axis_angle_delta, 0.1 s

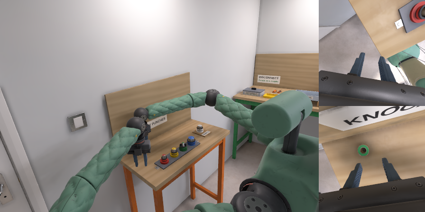R 804 113 70, 14 0 -99, 2 -100 1, 50. L 598 269 107, 0 0 -100, -68 -74 0, 35. Base. Camera -59 674 673, 72 -61 -33, -67 -74 -9

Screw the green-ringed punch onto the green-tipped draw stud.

right position: 1.7 1.0 -0.4; rotation: 0.36 -0.68 -0.64 0.2
left position: 0.0 0.0 0.0
base: 0.0 0.0 0.0
